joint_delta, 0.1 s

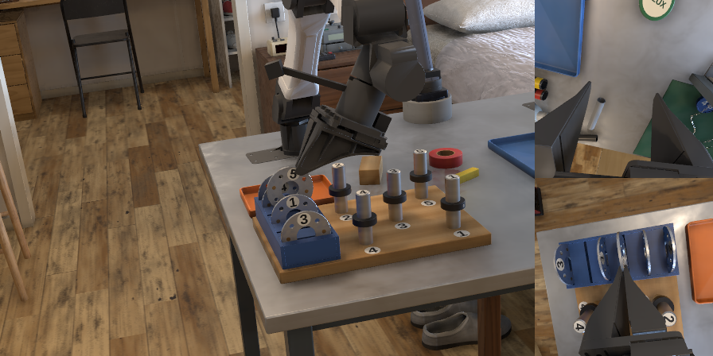R joints 2 31 75 75 119 -86, 467 -404 117, 0 -49 -87, -100 1 -1, 2. L joints 10 24 74 82 86 10, 388 220 126, -1 -7 -100, 1 100 -7, 75. Camera 1521 -678 509, -92 20 -35, 24 96 -10

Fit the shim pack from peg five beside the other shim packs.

R500506500500500500498
